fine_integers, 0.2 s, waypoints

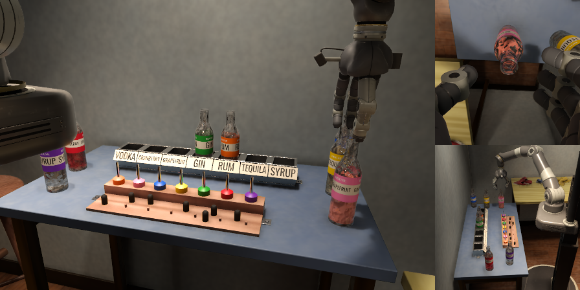R 573 -450 243, 0 0 -100, 96 29 0, 76, tips 0 -50 176, 30 49 178, 0 49 178, -30 48 178. Camera -139 -516 406, 82 48 -31, 51 -86 1
57283,-45028,24345,18676,25220,-38,7569,0,-5005,17617,3034,4877,17801,0,4894,17823,-3034,4805,17793

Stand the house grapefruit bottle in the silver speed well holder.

57287,-45046,23329,18675,25218,-40,7599,0,-5017,17622,3034,4902,17776,0,4908,17765,-3034,4843,17796
